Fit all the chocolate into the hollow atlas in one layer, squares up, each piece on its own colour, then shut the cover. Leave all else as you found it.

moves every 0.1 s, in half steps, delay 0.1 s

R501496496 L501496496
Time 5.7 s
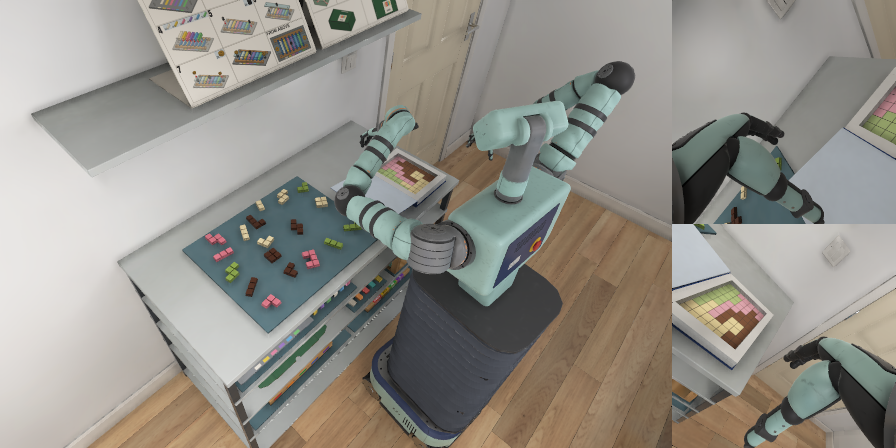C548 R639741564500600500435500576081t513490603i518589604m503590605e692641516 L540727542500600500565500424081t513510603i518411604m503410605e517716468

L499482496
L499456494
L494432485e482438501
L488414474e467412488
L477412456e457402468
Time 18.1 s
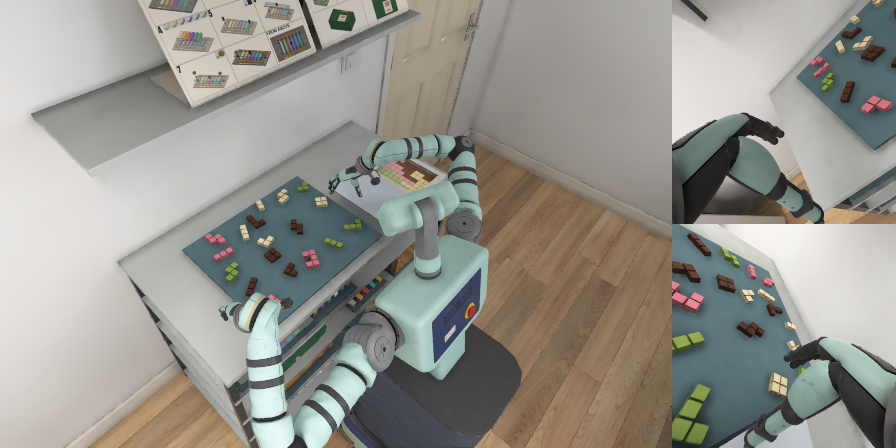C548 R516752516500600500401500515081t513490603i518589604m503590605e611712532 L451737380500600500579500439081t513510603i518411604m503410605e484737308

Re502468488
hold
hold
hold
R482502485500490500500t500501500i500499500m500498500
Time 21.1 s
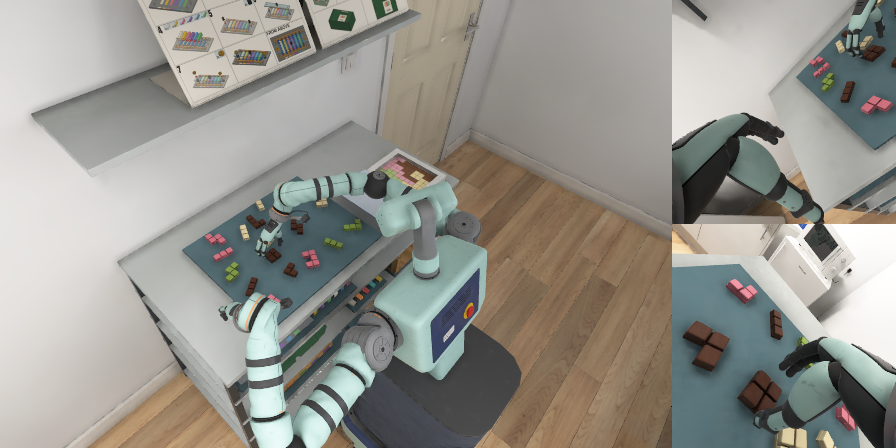C548 R456776469500600500431500428052t513506605i518571605m504571605e541734506 L451737380500600500579500439081t513510603i518411604m503410605e484737307

R504514499t500504500i500496500m500498500 L502496500
R504508501t500501500i500499500m500499500
Rt500501500i500501500
hold
Rt500502500i500497500m500497500
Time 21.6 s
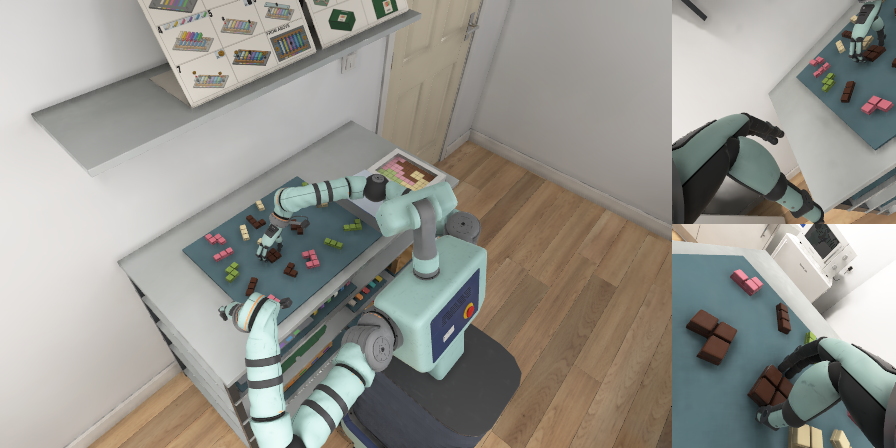C548 R456780469500600500431500428048t513509605i518569605m504570605e541736506 L451737380500600500579500439081t513510603i518411604m503410605e484736308

Rt500505500i500495500m500495500
Ri500495500m500495500
Rt500504500i500495500m500495500
Rt500501500i500499500m500499500
Rt500505500i500498500
hold
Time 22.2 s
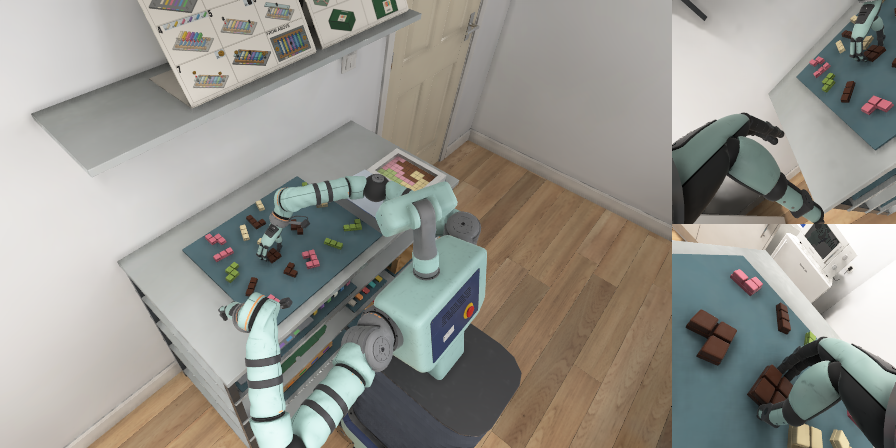C548 R456780469500600500431500428040t513512605i518565605m504565606e541736506 L451737380500600500579500439081t513510603i518411604m503410605e484736308

Rt500506499i500497500m500498499
hold
Ri500496499m500497499
hold
hold
hold
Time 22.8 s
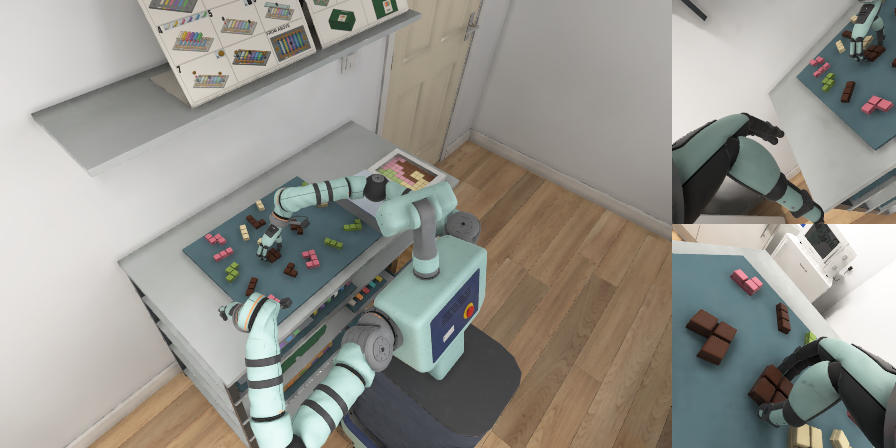C548 R456780469500600500431500428040t513512604i518564605m504565605e541736506 L451737380500600500579500439081t513510603i518411604m503410605e484737308

hold
R504496499
hold
R504496501
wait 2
R506470501
R512442502
R534430512502500498500
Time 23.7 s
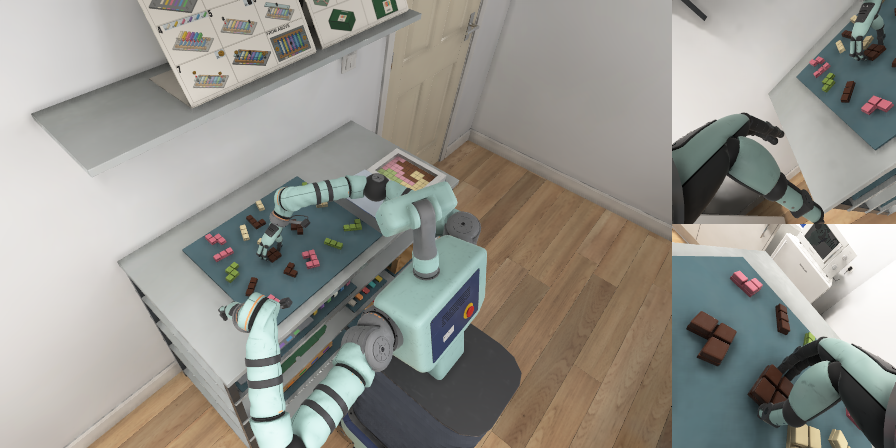C548 R457774470500600500431500428040t513512604i518564605m504565605e542732506 L450737380500600500579500439081t513510603i518411604m503410605e484736308

R561432524
R583448536503500496500e561460559
R596466545e573468563
R600482547503500496500
R600490547503500494500
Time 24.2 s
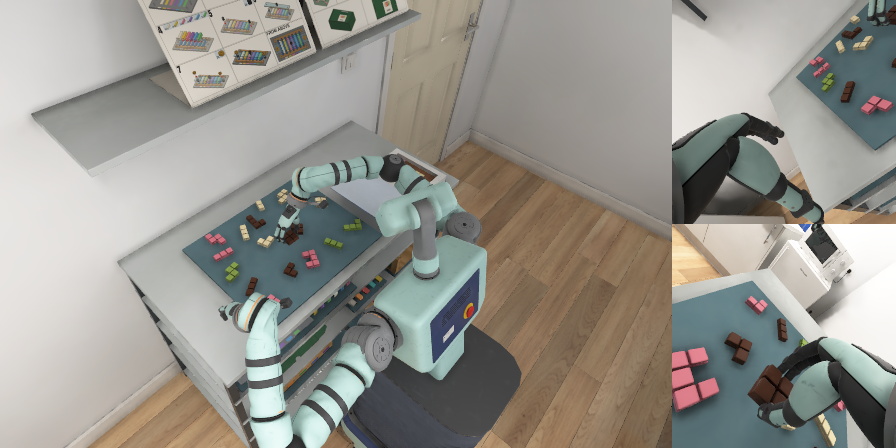C548 R479762480502600503430503428040t513512604i518564605m504565605e561723522 L451737380500600500579500439081t513510603i518411604m503410605e484736307

R599494549503498494500
R599496551503498494500
R599498553
R598500555503500494500e593494528
R596498557503500494500e592492520
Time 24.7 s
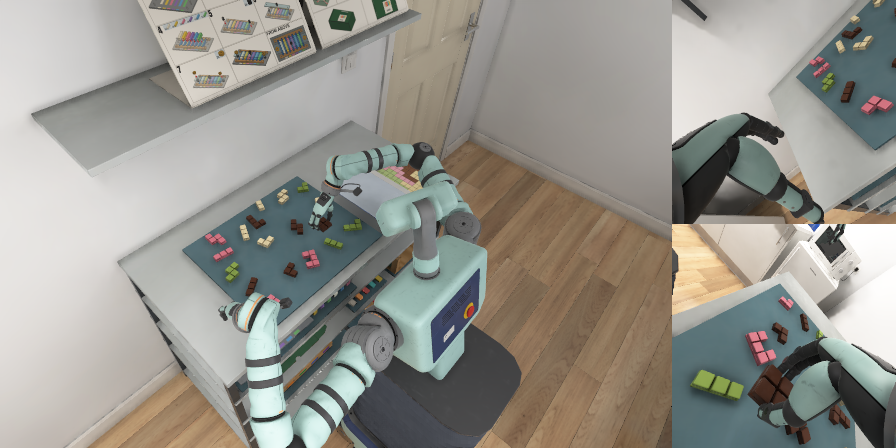C548 R505762494505600506431508428040t513512604i518564605m504565605e586721533 L451737380500600500579500439081t513510603i518411604m503410605e484737307

R594498556503498494500e593496514
R594498558503498494500e592500507
R593498560503500494500e593494502
R593498562503500494500
R593498564503498494500
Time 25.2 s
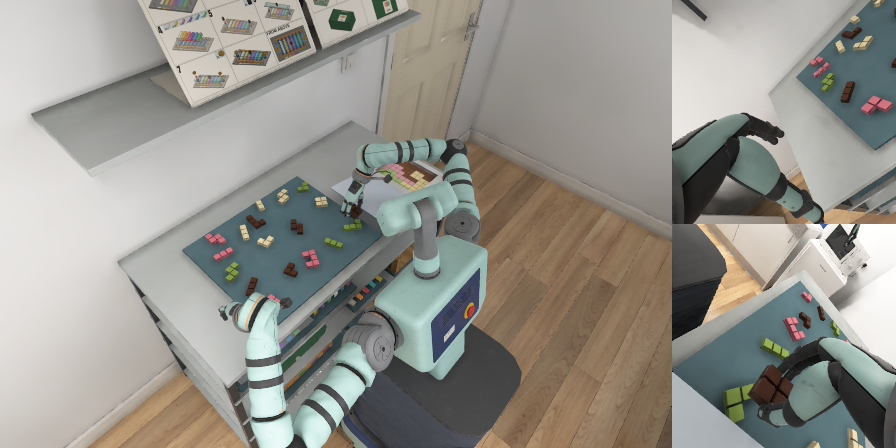C548 R528762508508599509431511428040t513512604i518564605m504565605e613720534 L451737380500600500579500439081t513510603i518411604m503410605e484737308

R591498564505498495500
R588500566
R588498568503500496500
R586498567505500495500
R586498569505500495500
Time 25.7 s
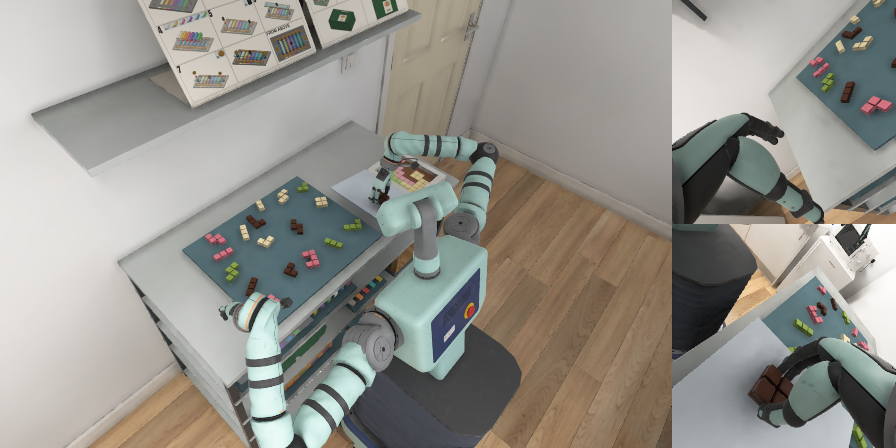C548 R553762526510599512432516428040t513512604i518564605m504565605e635718526 L451737380500600500579500439081t513510603i518411604m503410605e484737308

R585498571503500494500
R583498573505500495500t501506500i500497500m500498500
R581498573
R579498572505498497500
R579500574505498495500
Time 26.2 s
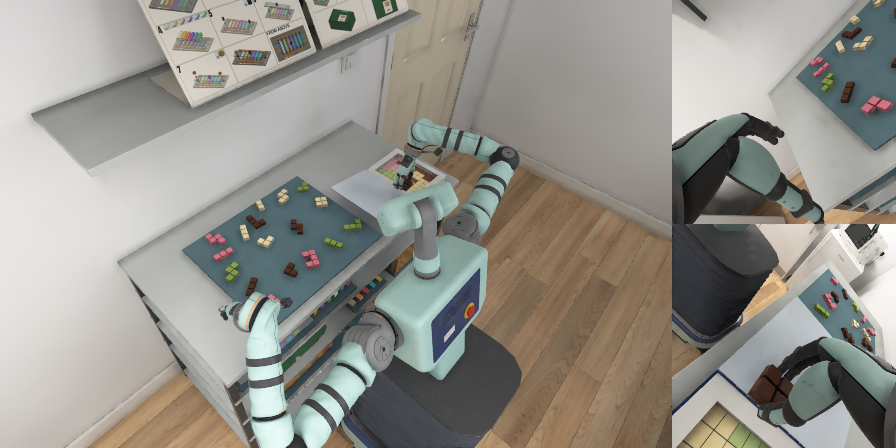C548 R576762545513598515433520429040t513513605i518565605m504565605e645716519 L451737380500600500579500439081t513510603i518411604m503410605e484737308

R577502574505500495500
R576506576
R571512573503500496500
R564518566503500494500
R545526546503500496500
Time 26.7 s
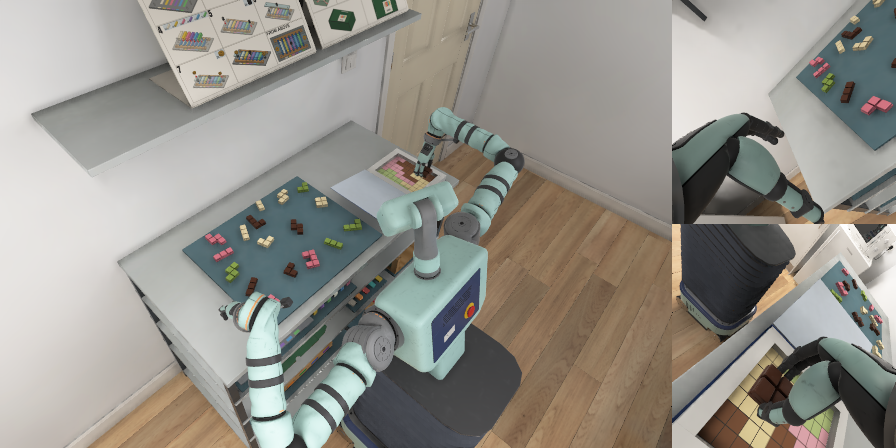C548 R597765567517597518434525429040t513513605i518565605m504565605e646717519 L451737380500600500579500439081t513510603i518411604m503410605e484737308

R524532524
R510520510502500498500
R504504501
hold
hold
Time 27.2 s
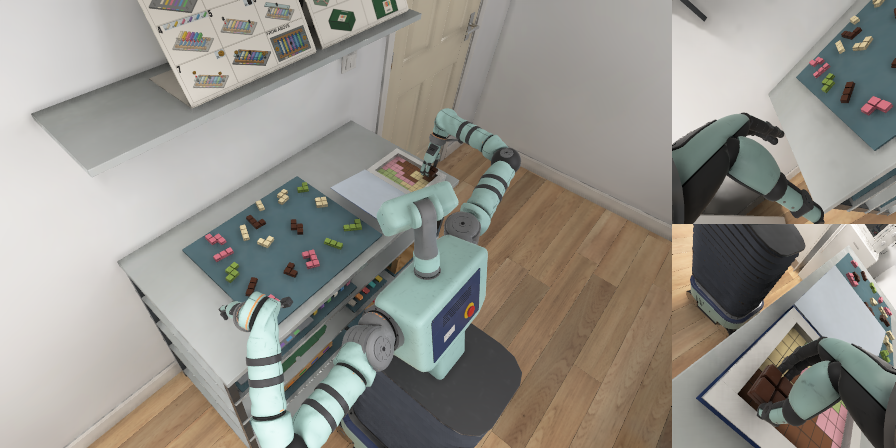C548 R601770571517597519434526429040t513513605i518565605m504565605e645718520 L451737380500600500579500439081t513510603i518411604m503410605e484737308

hold
hold
hold
R498498498
hold
hold
R500496498
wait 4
R502504498500498498500
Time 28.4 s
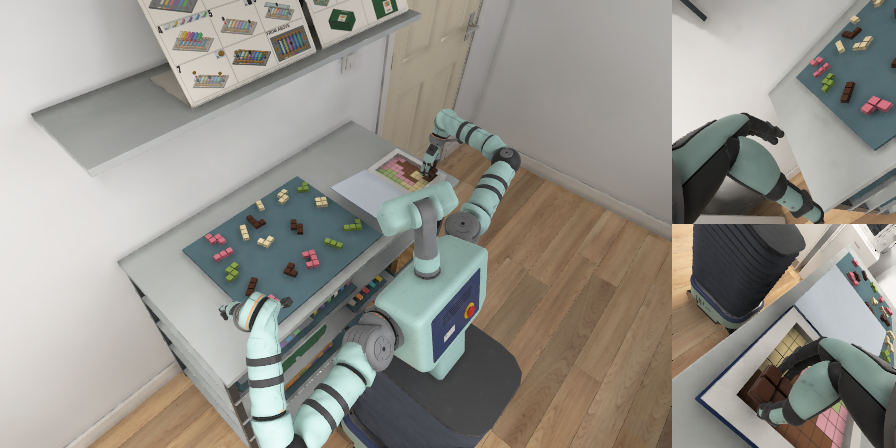C548 R600770571518597519434526429040t513513605i518565605m504565605e645718520 L451737380500600500579500439081t513510603i518411604m503410605e484737308

R503512496501496496500
R503516496
R502516498
R500514498
R500510498
